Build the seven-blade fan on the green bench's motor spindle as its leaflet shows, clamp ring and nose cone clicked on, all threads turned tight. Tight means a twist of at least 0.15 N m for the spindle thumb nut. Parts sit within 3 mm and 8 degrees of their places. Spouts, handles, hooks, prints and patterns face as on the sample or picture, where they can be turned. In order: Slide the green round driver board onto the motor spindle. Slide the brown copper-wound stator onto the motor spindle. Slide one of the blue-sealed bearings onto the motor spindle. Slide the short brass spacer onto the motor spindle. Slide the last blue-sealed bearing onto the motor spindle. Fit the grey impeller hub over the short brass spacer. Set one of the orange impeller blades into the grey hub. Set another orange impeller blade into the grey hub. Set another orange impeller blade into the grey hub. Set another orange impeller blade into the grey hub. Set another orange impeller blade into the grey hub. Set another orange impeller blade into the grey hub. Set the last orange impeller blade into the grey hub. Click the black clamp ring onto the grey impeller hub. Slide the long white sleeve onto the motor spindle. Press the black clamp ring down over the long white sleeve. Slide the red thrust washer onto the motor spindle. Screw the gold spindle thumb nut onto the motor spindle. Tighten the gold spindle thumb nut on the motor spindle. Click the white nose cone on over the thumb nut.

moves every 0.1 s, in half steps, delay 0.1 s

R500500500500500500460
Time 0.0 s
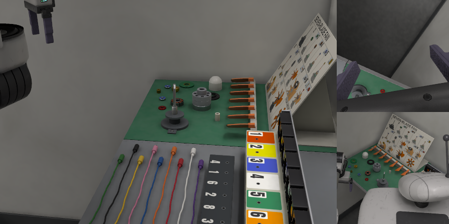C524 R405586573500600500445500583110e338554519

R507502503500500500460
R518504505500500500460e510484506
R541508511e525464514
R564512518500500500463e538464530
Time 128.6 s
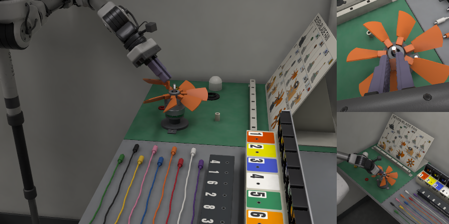C524 R496618563564571470462496408011e415566658

hold
hold
hold
R500502496503500499500
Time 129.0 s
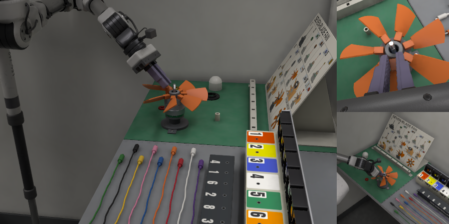C524 R496620563564571470462496408011e415567658

R500504494504498495500
R500508494
R501510498
R499512502497500497500
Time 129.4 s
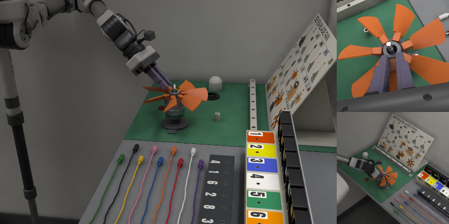C524 R496621562566570472463498407011e417569657

R499512502496500494500
R499508502
hold
hold
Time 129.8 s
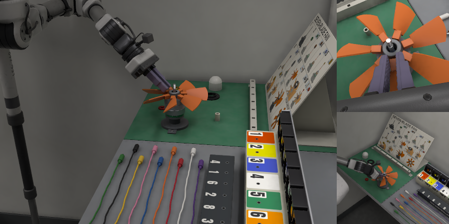C524 R496623562568567471463497407011e415573658

hold
R500510500498500499500
R500520500496500499500
R501526498e499522502
R503528499
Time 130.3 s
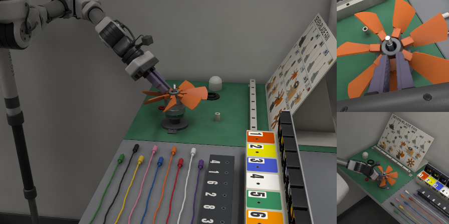C524 R496625562569566470463496407011e414576659

R503528497
hold
R505528498
hold
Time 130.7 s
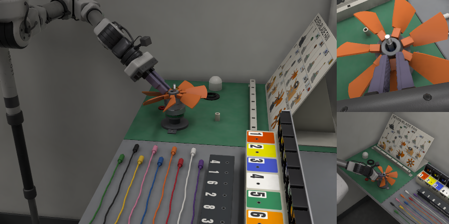C524 R496625562570565470463497407011e414577659

hold
R505518498
R504510500502498507500
R504504500501500509500
R504500500503500510500
R504498500503502510500
